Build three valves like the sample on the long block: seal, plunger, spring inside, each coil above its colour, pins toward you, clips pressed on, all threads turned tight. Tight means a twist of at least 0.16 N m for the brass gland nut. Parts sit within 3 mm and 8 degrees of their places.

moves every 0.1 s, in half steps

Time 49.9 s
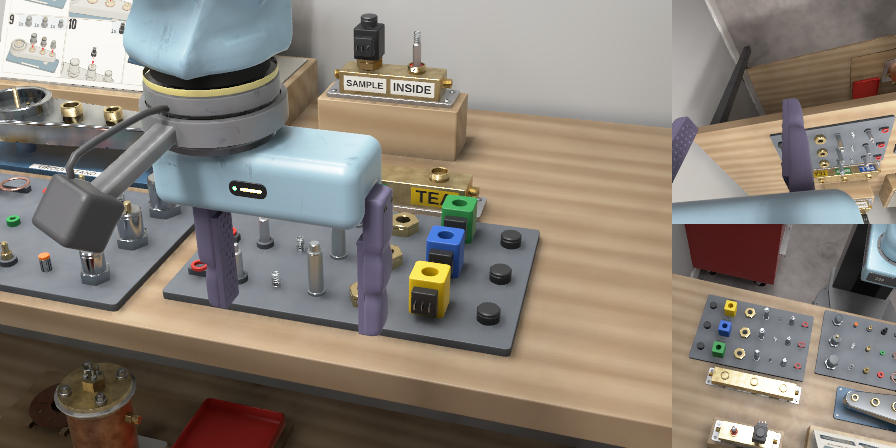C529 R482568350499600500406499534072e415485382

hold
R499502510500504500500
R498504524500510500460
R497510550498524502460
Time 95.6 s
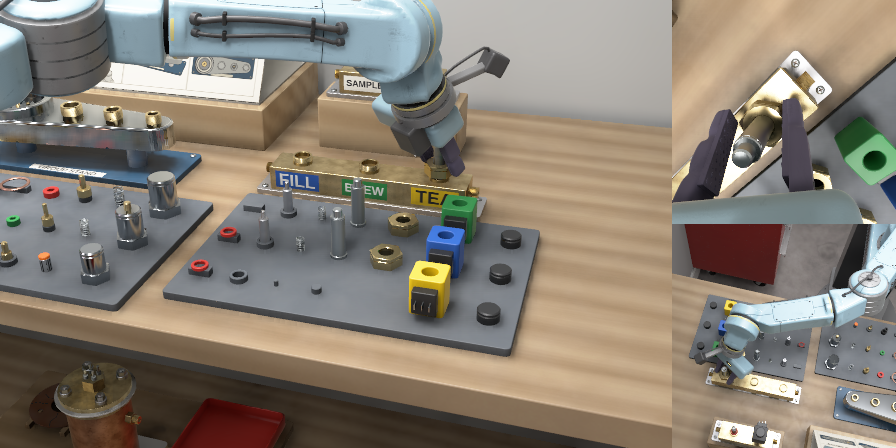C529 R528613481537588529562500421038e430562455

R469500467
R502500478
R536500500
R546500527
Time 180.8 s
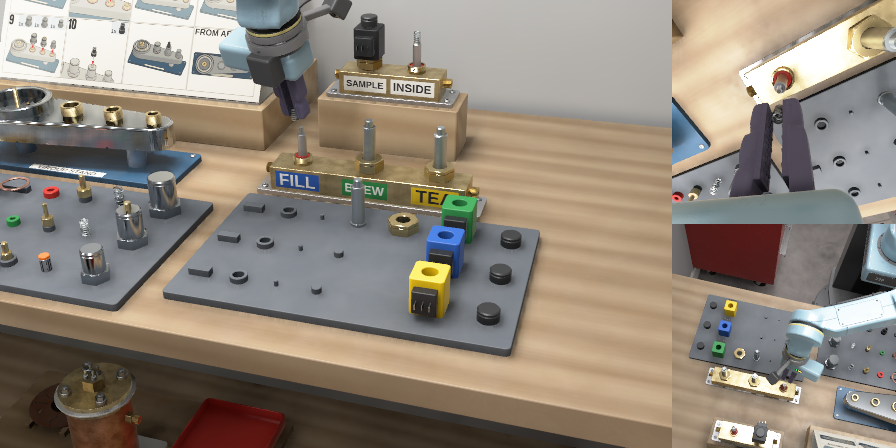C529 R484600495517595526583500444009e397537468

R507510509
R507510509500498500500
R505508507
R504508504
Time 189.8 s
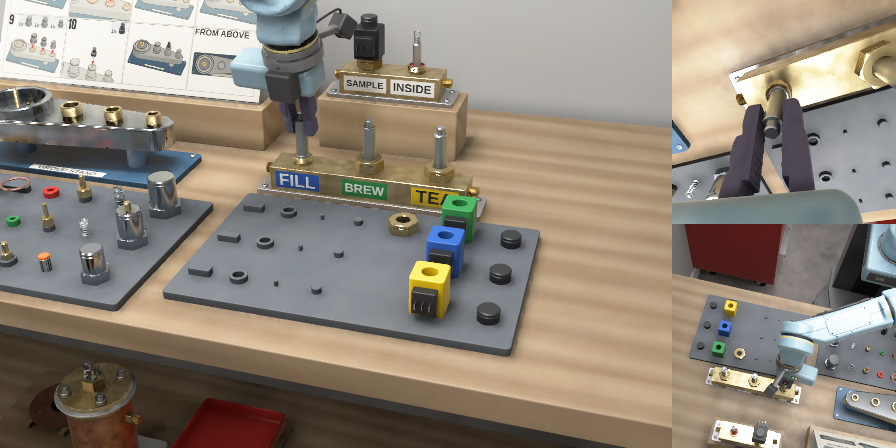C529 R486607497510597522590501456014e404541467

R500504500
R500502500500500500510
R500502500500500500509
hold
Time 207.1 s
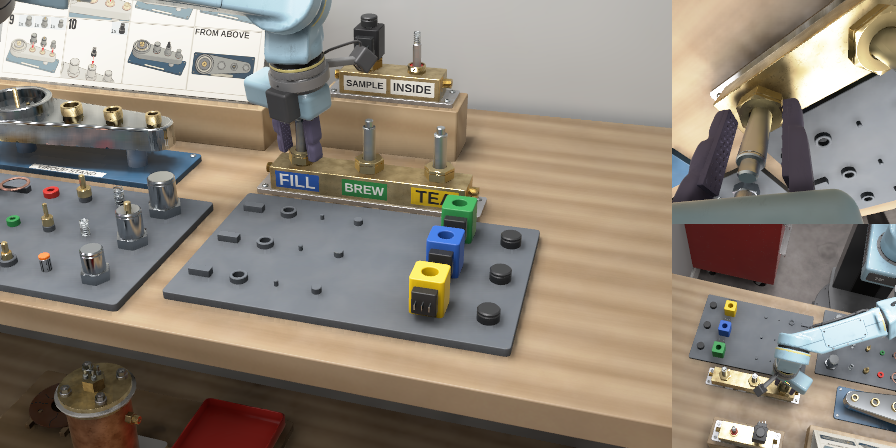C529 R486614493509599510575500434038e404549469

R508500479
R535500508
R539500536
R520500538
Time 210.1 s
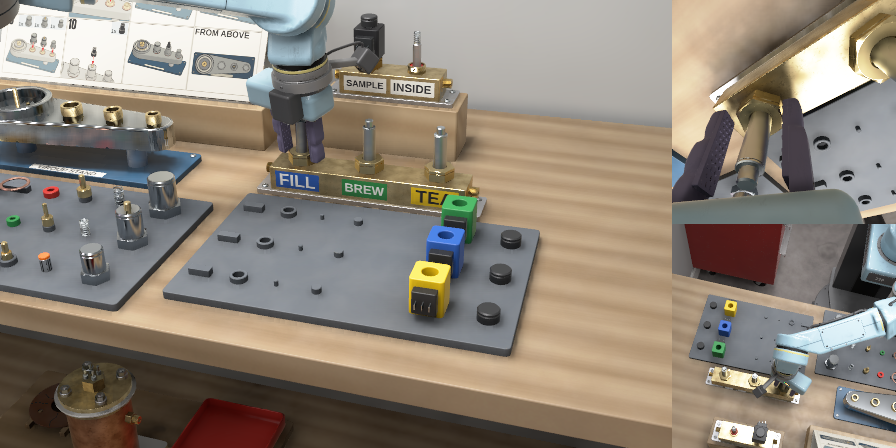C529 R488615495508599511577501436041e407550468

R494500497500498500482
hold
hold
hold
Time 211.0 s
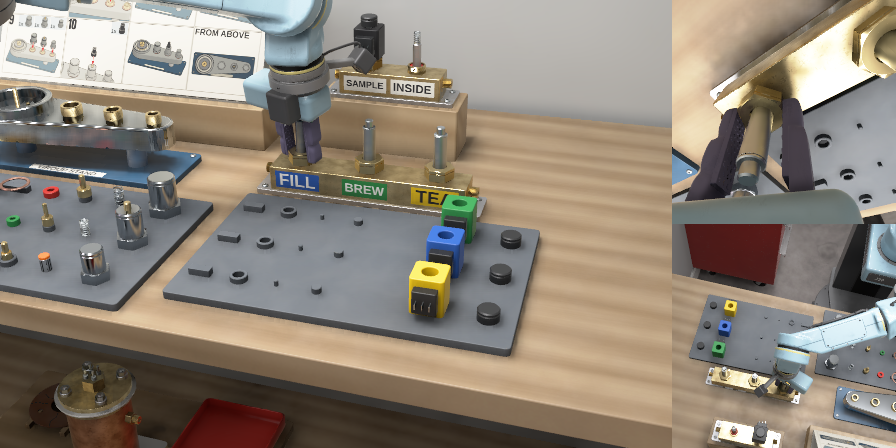C529 R487615494508599511577501436031e406550468

hold
hold
R500500500500504500510
hold
hold
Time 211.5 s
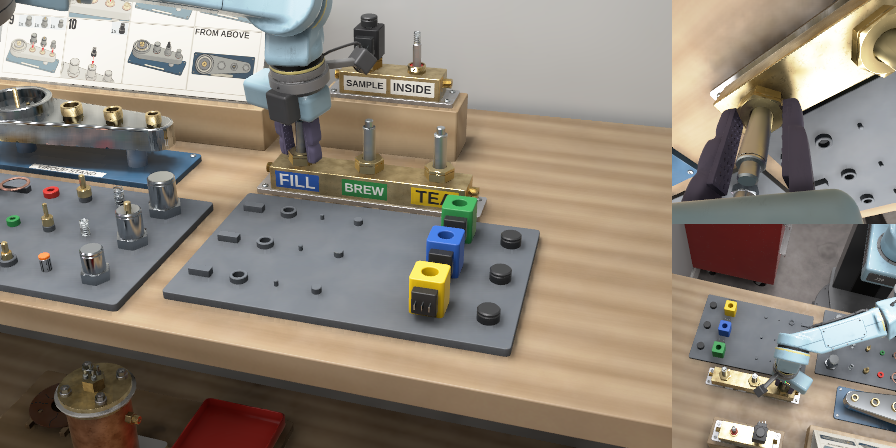C529 R487615494508599511576501435037e406550468

hold
R498498498
R495492489
R492484479500500500504
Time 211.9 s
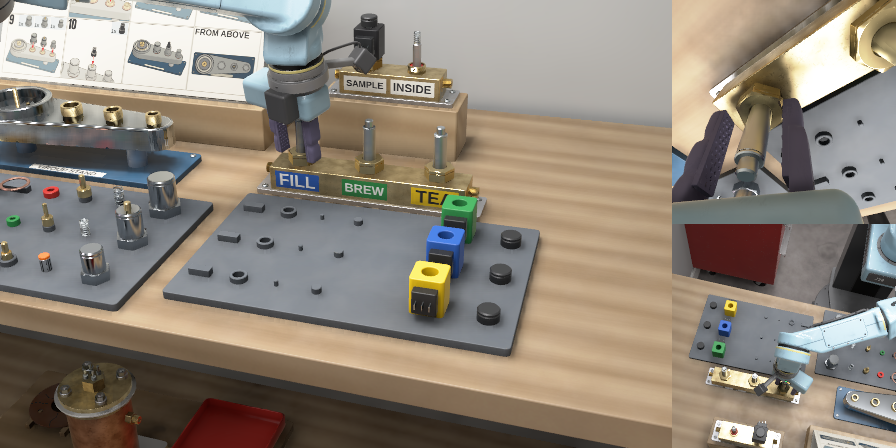C529 R487614493508599511575501434041e405549468

R494478457502498498500
R502476436502496498500
R524482420504492496500
R545492416507488495500
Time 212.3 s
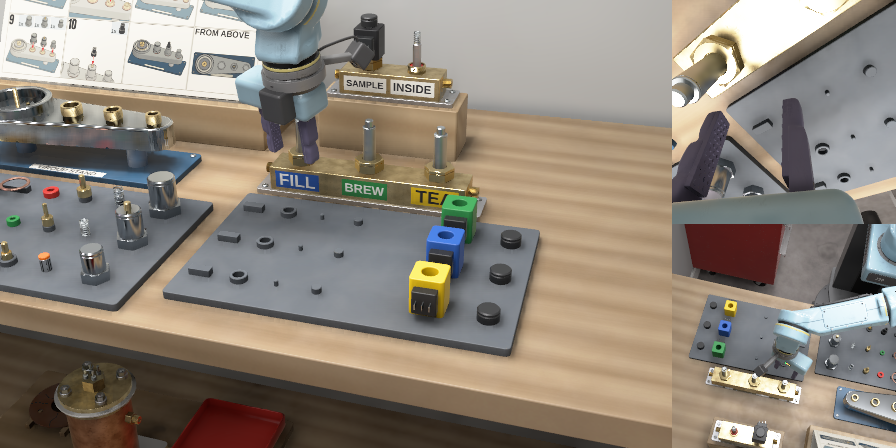C529 R487610483509599512577501436045e404541466

R553496415509486493500e545474468
R555496415511484493500e552478463
R557496415513482493500
R557498417513482493500
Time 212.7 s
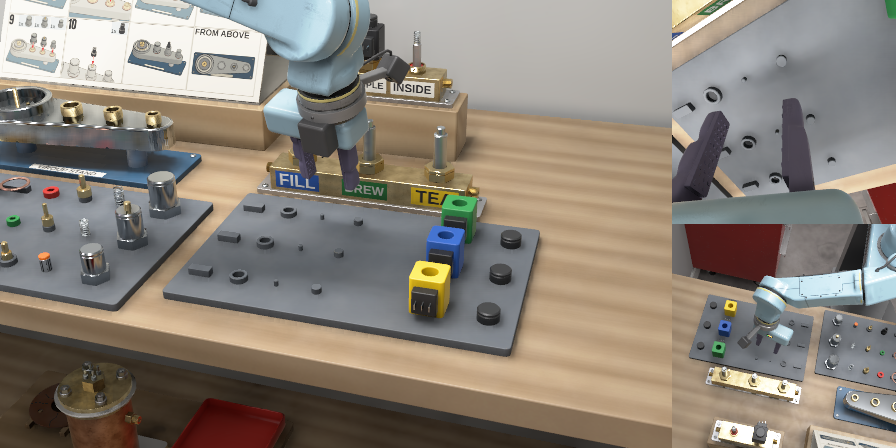C529 R500609463513597522585501447045e415535458

R555496417513482491500
R555496415513480493500
R555496415513482493500
R555498417513484495500
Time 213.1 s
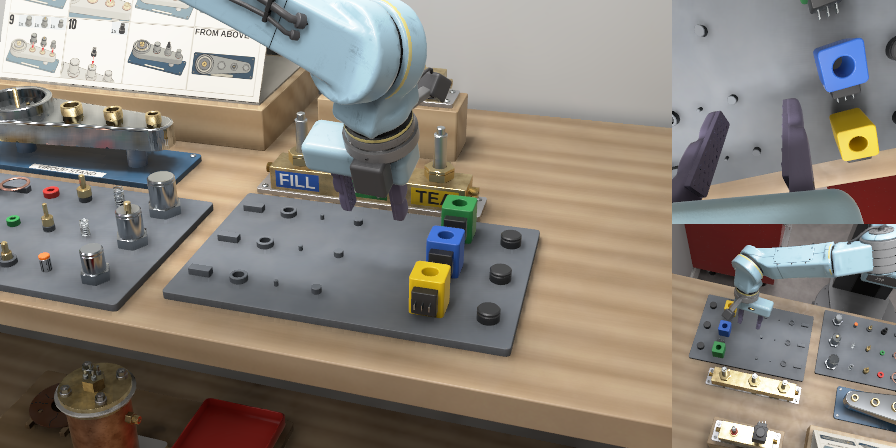C529 R511608444514593534591501459045e430531443

R552504421510486497500
R548510424508488497500e559516438
R534514445506492497500
R521512468502496498500
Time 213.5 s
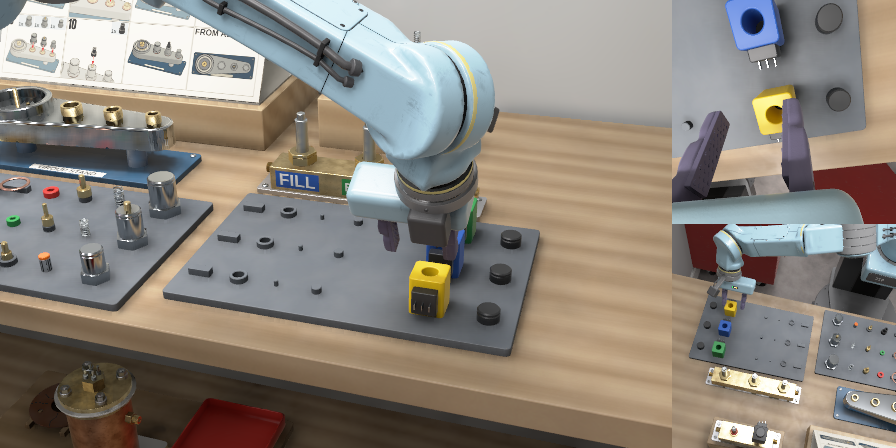C529 R521610429513590541595501468045e442533430

R510506485500498500500
R503502494
hold
hold
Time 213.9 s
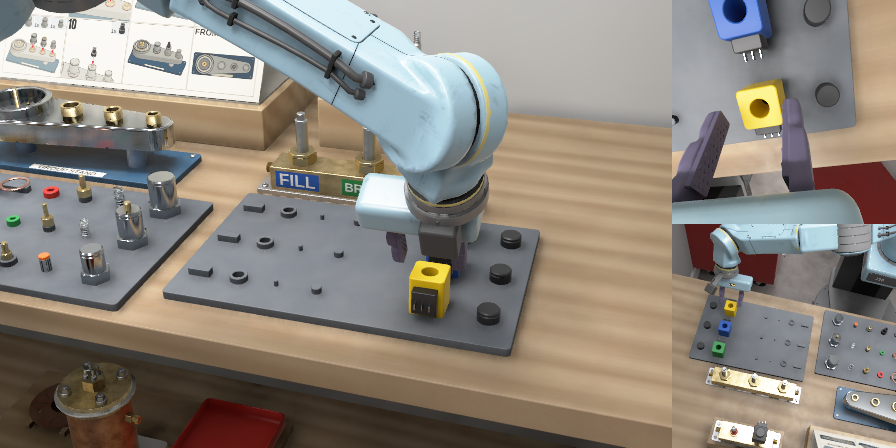C529 R522611427513590541595501469045e443534428

R500510502
R500520502
R500524502
R498522500
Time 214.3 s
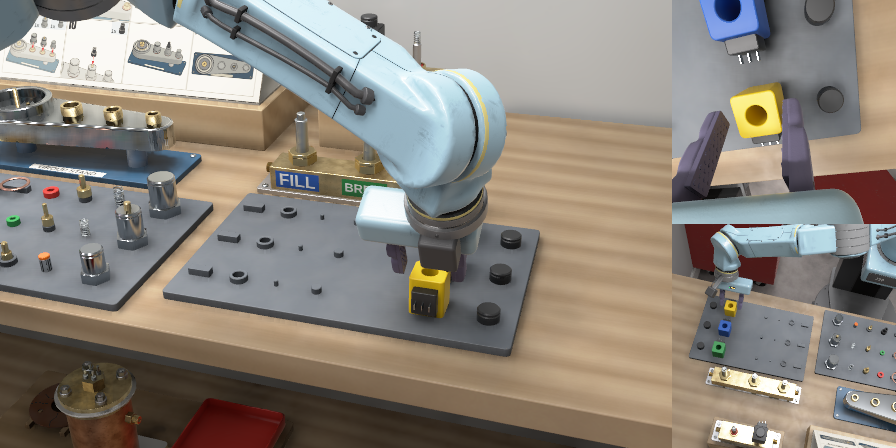C529 R522614427513590541595501469045e444536429

R498518500
R498514502
R498508502
R496504502
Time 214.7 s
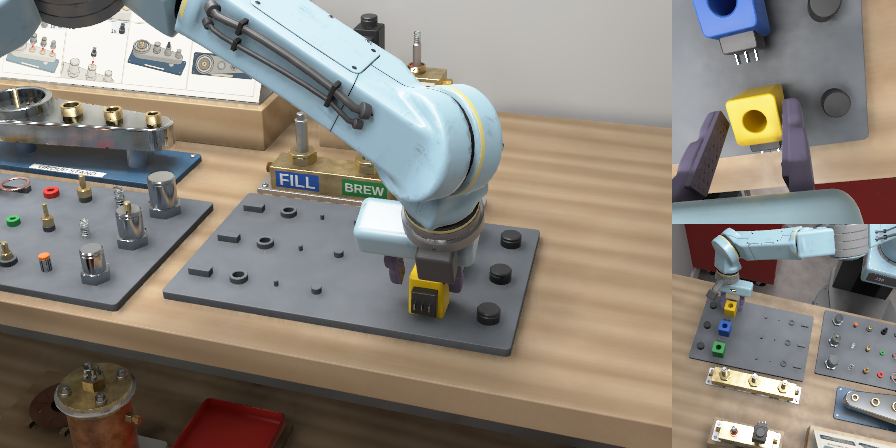C529 R522617427513590541595501469045e444537429

hold
R498500500
R500500500500500500484
hold
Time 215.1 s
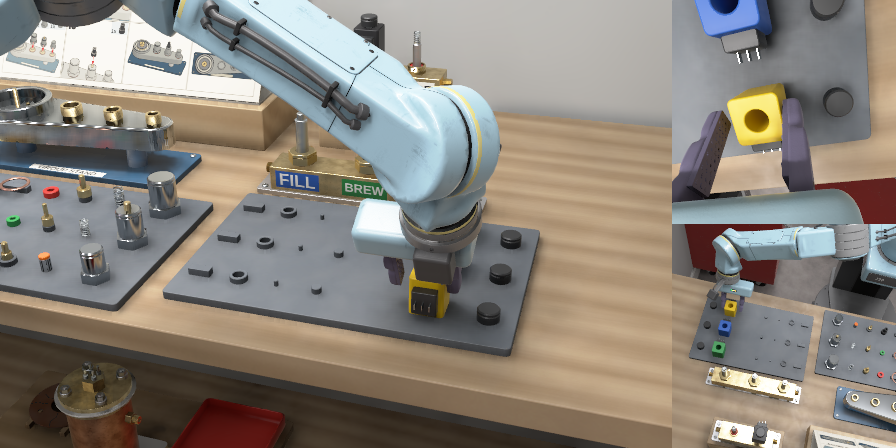C529 R521617427513590541595501469043e444537429

hold
hold
hold
hold
R500500500500500500490
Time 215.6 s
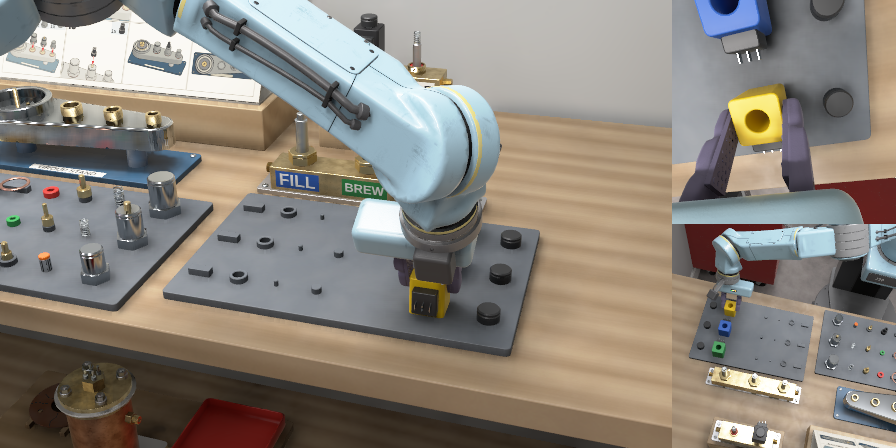C529 R521617427513590541595501469034e444537429

hold
hold
hold
hold
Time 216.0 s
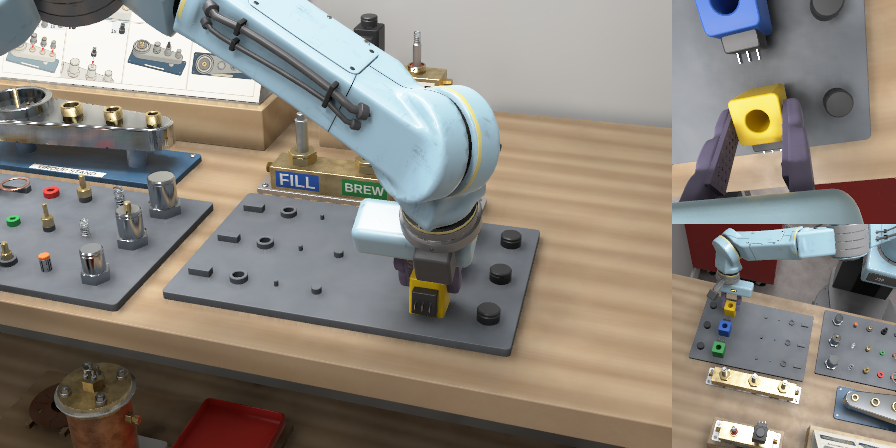C529 R521617427513590541595501469033e444537429

R500488500
R500472502
R500452518
R502442536
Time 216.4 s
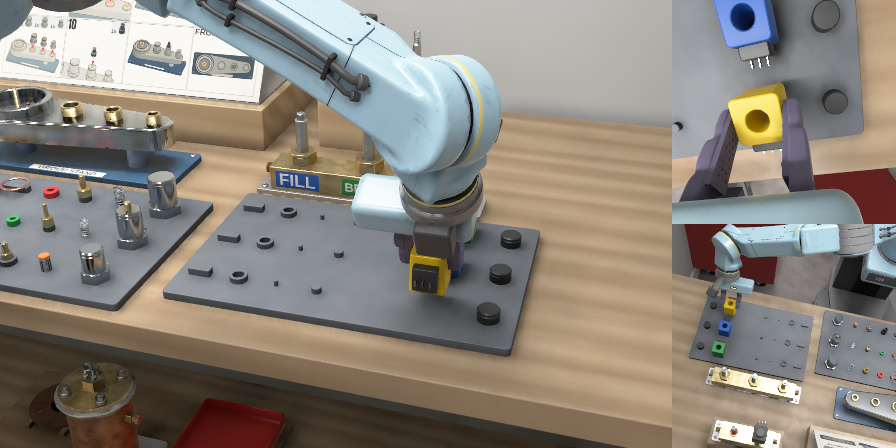C529 R521610430513590541595501469033e443534429

R506446565
R510456585e481506530
R510466598e485516533
R510468600e487518529
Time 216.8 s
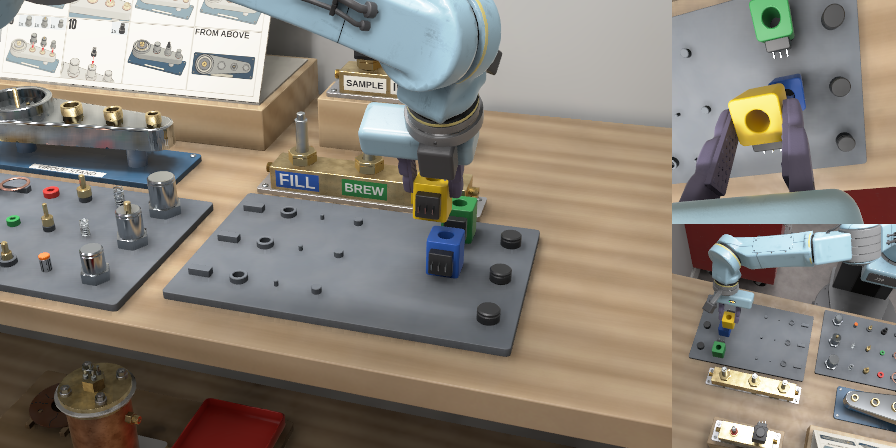C529 R524601448513590541595501469033e439534435

R510466598e492522523
R510468596502502500500
R509470593
R508474581
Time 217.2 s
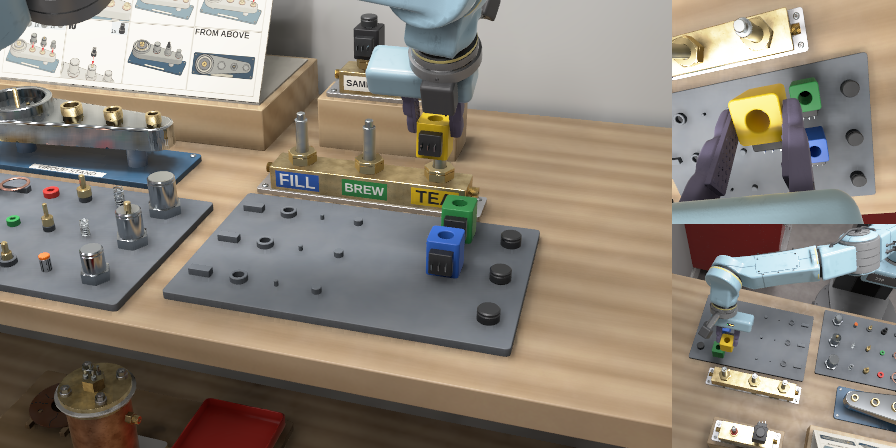C529 R526594469513590541595501468033e438540439

R506480561
R504488537
R502494516
hold
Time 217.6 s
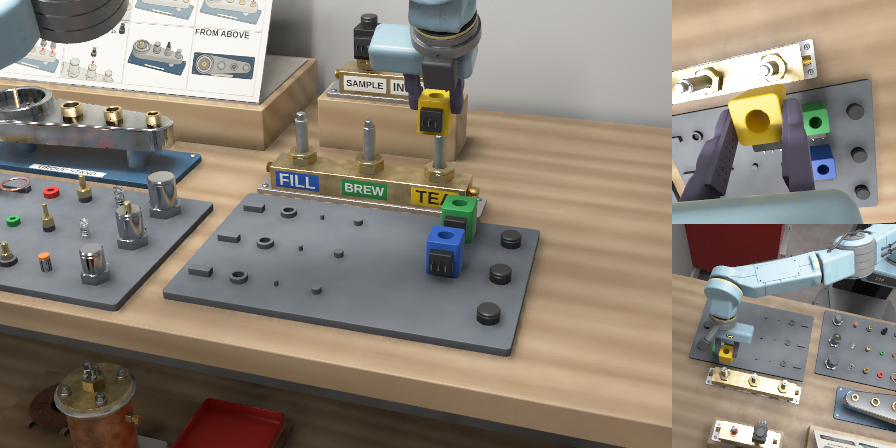C529 R527592476513590541595501468033e440543438

hold
hold
R503502512498500500500
R507504527
R511508529498500498500
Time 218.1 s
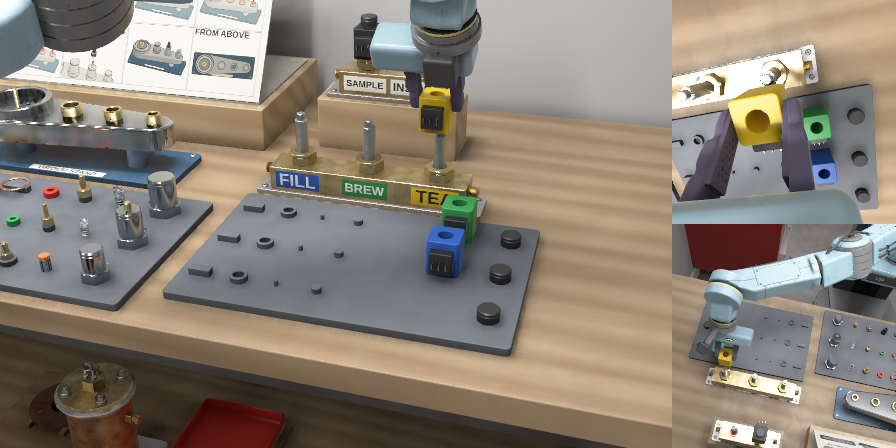C529 R527593479513591540595501468033e442546437

R510506523
R504506517
R503506510
R502508504
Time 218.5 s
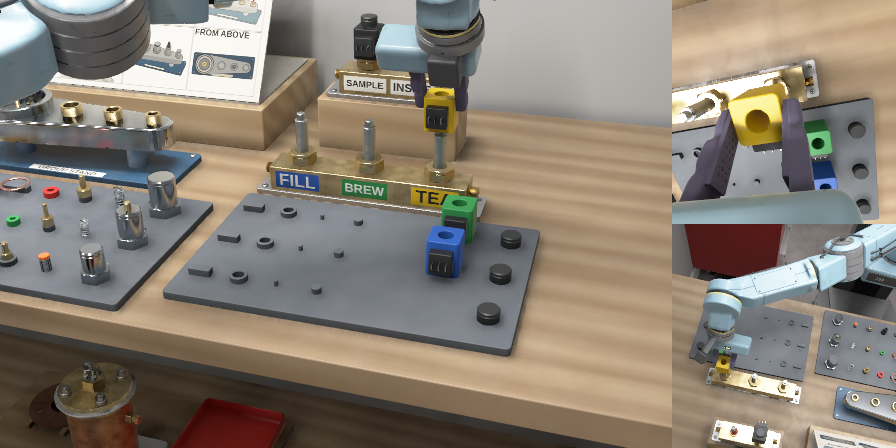C529 R529594482514591540595500468033e445551435

R500512502
R500514500
R500516500
R500524500
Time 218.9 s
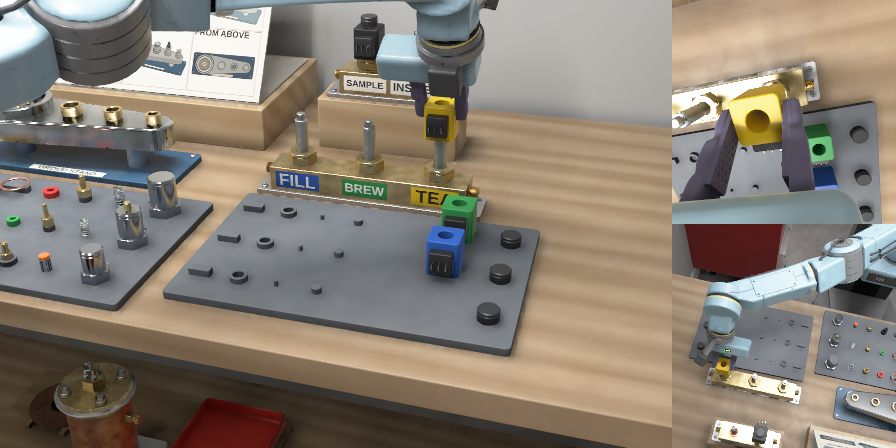C529 R529597483514590540595500468033e445552436

R500530500
R500532500
R500530498
R500524500
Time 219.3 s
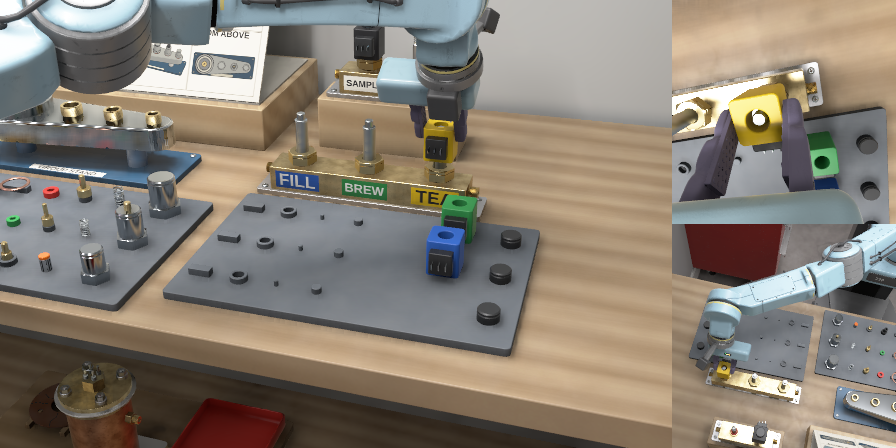C529 R529603483514590540595500468033e444555437

R500516500
R500508500
R500504500
hold
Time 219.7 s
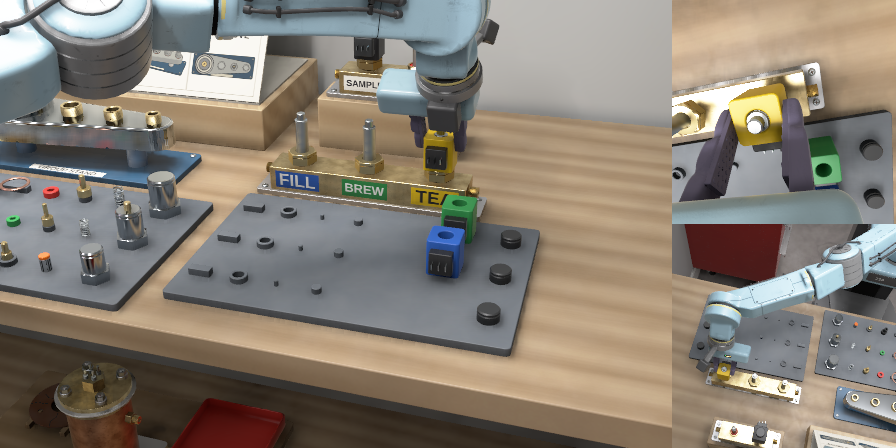C529 R529606483514590540595500468033e444556437

hold
R500502500500500500510
R500500498
R502498498
R504494496
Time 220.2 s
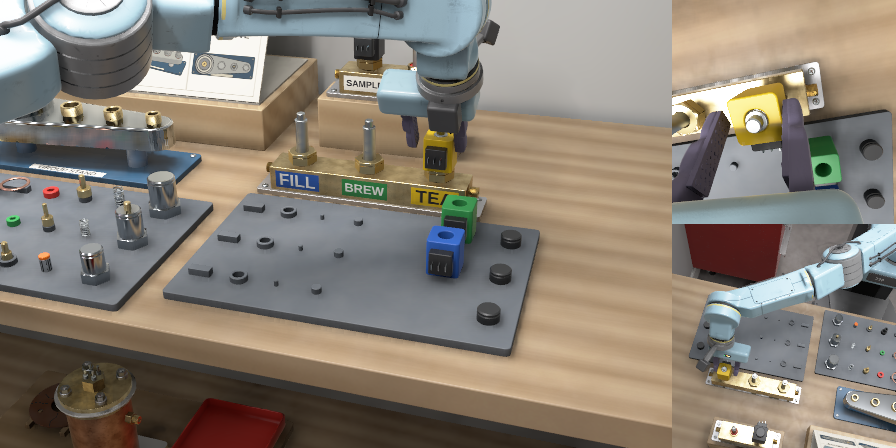C529 R529606483514590540595500468044e445556437

R502492484
R495492469
R489494445498500502500e478462516
R488502420492500503500e481462512
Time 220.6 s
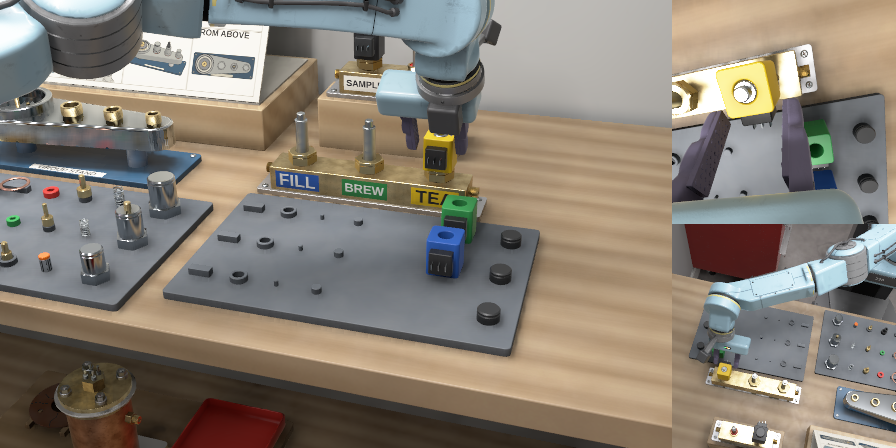C529 R528605476514591540595500468044e442550439

R493510405485500505500e492472499
R498518399481498506500e505488488
R502524400481498508500
R503524406481500508500
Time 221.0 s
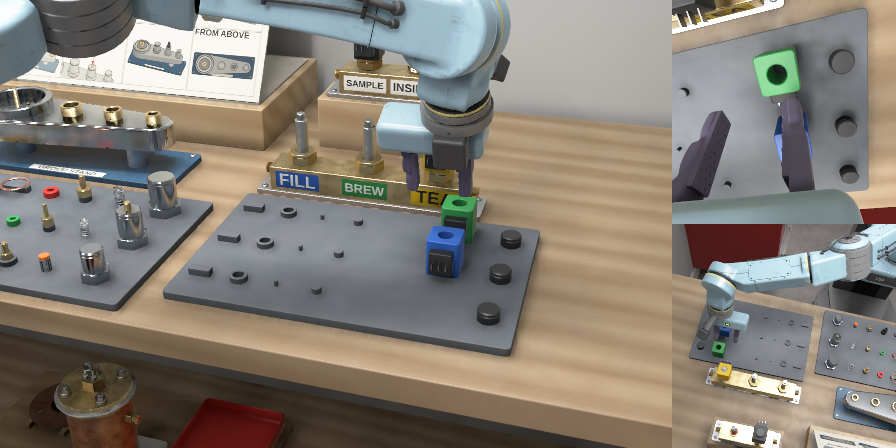C529 R527608457510595531595500469044e442546437

R503516432487500505500
R502510458494500503500
R502504480
R501502492498500500500
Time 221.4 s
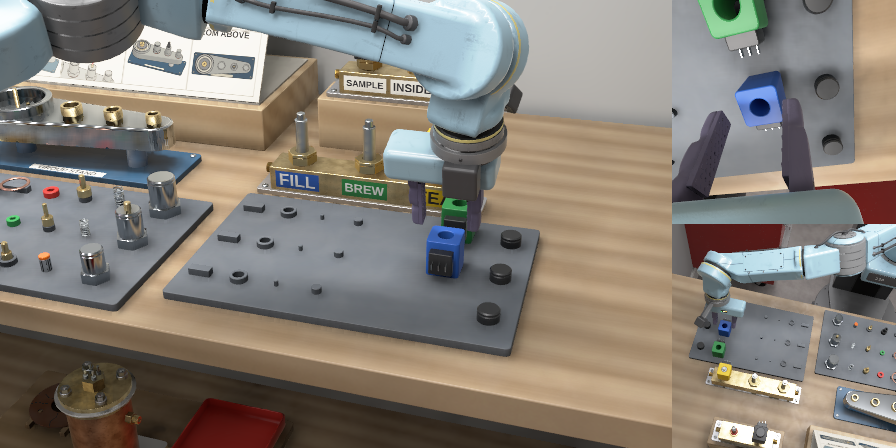C529 R528611444507597524595501469044e444546434

hold
R500500502
R500502502
R500510502
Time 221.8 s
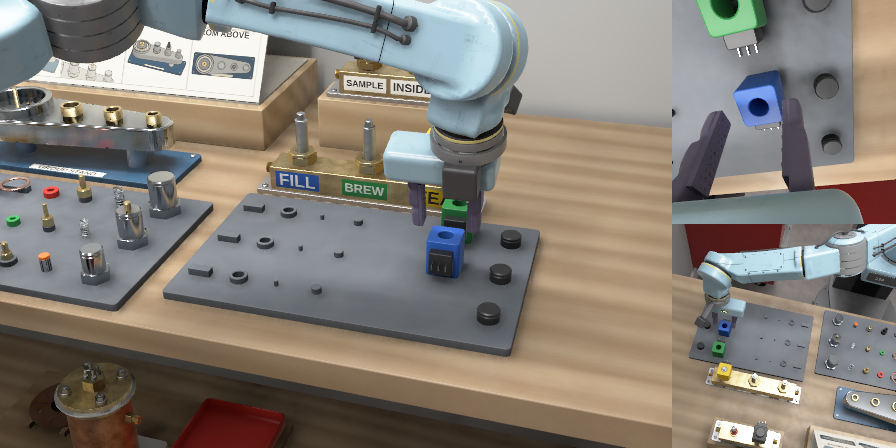C529 R528611444507597523595501469044e444546435

R498518500
R498524500
R498522502
R498518502
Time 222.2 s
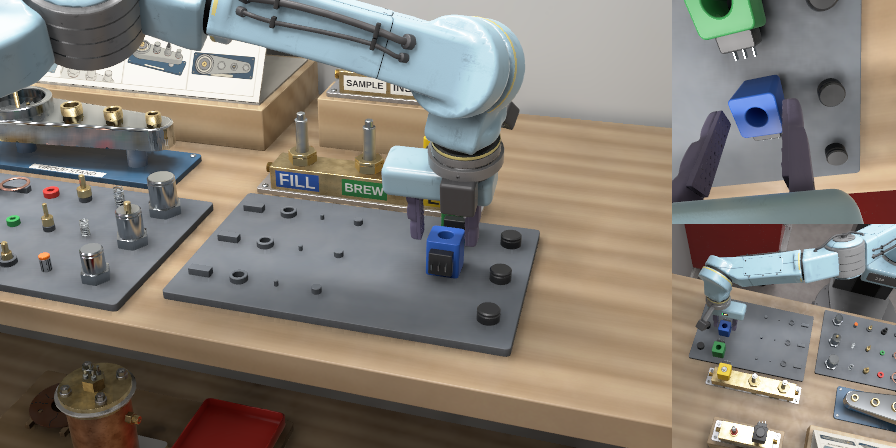C529 R527615444507597523595501469044e444549435

R498512500
R498508500
R498504502
R498502502
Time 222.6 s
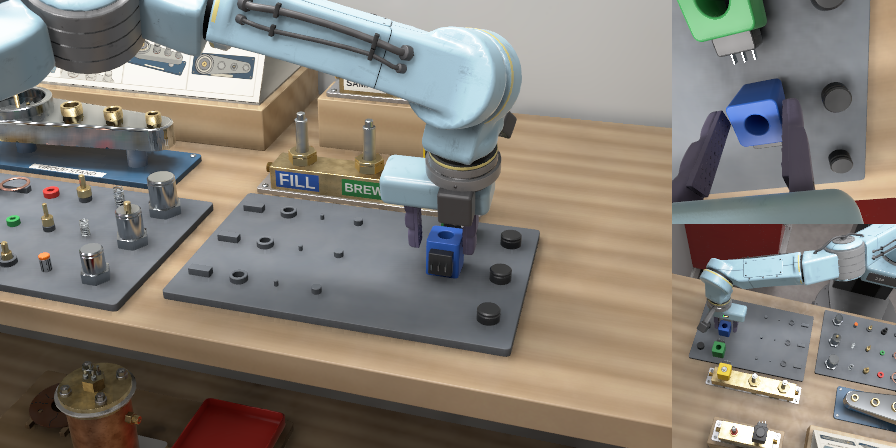C529 R527617444507597523595501469044e444549436

hold
hold
R500500500500500500485
hold
hold
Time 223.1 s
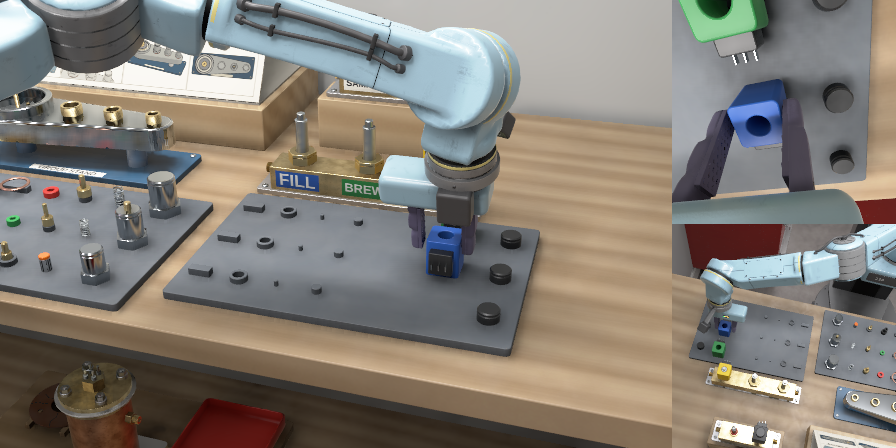C529 R527618444507597523595501469039e444549436

hold
hold
hold
R500500500500500500490
